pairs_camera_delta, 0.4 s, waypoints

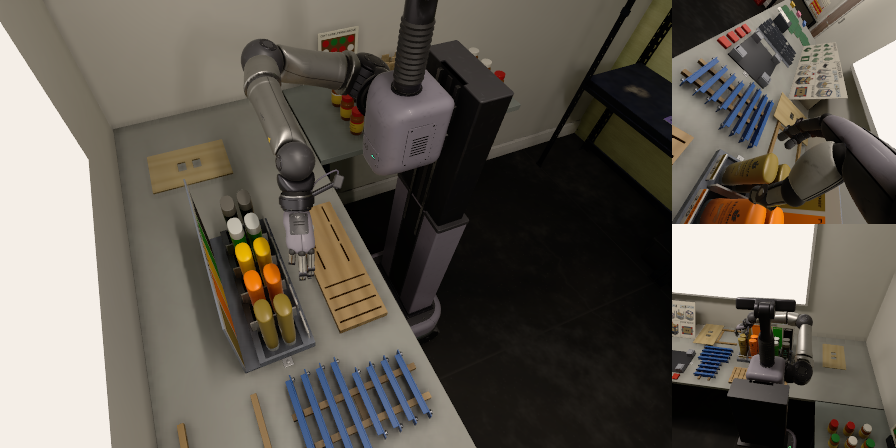R -64 71 826, -9 61 79, 13 79 -60, 59, tips 13 3 105, 20 75 105, 5 75 106, -8 34 56. Base. Camera 955, 1 -60 -80

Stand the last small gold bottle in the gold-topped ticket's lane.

position x=+30 y=-37 z=+16 rotation rx=-0.1 ry=+10.1 rz=+6.5 thumb thumb_x=+0 thumb_y=+0 thumb_z=+0 index index_x=+0 index_y=+0 index_z=+0 middle middle_x=+0 middle_y=+0 middle_z=+0 ring ring_x=+0 ring_y=+0 ring_z=+0
